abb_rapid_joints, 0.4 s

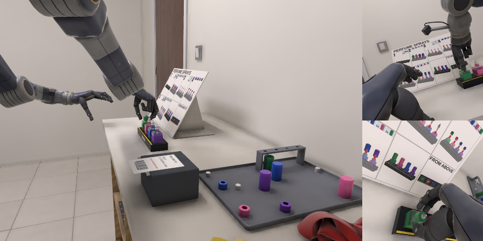R joints -17 56 -37 44 -7 -100 99, 601 -41 918, 0 0 -100, 46 -89 0, 27, tips 15 26 124, 24 68 125, 6 68 125, -10 40 65, -21 39 59. L joints 16 43 25 35 65 -91 -84, 604 200 928, 16 -73 -66, -57 48 -66, 96, tips 15 12 123, 21 -106 124, 4 -106 125, -13 -107 122, -28 -104 102. Torso joints 655. Base. Camera -263 -584 1149, 89 39 -24, 41 -91 1
T_ROB_R: MoveAbsJ [-16.6,55.8,-36.9,43.8,-6.9,-100.4,99.3], vmax, fine, tool0;
T_ROB_R: g_MoveTo 27.3;
T_ROB_R: Set_thumb [14.8,25.6,124.1];
T_ROB_R: Set_index [24.0,68.0,125.3];
T_ROB_R: Set_middle [6.3,67.9,124.7];
T_ROB_R: Set_ring [-9.8,40.1,65.0];
T_ROB_R: Set_little [-21.3,39.2,58.6];
T_ROB_L: MoveAbsJ [16.2,42.8,25.2,35.2,64.8,-90.7,-84.3], vmax, fine, tool0;
T_ROB_L: g_MoveTo 96.0;
T_ROB_L: Set_thumb [15.1,12.0,123.1];
T_ROB_L: Set_index [21.1,-105.7,124.2];
T_ROB_L: Set_middle [4.0,-106.2,125.3];
T_ROB_L: Set_ring [-12.5,-106.9,121.5];
T_ROB_L: Set_little [-28.1,-104.4,102.2];
Set_torso [655.0];
Set_base [0.0,0.0,0.0];

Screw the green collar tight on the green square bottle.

T_ROB_R: MoveAbsJ [0.7,43.6,-45.8,70.1,-1.7,-82.6,59.0], vmax, fine, tool0;
T_ROB_R: g_MoveTo 27.5;
T_ROB_R: Set_thumb [15.1,26.0,124.1];
T_ROB_R: Set_index [24.0,68.1,125.3];
T_ROB_R: Set_ring [-9.9,40.4,65.7];
T_ROB_R: Set_little [-21.1,39.3,58.8];
T_ROB_L: MoveAbsJ [16.2,42.8,25.2,35.0,64.8,-90.6,-84.3], vmax, fine, tool0;
Set_base [0.0,0.1,0.0];
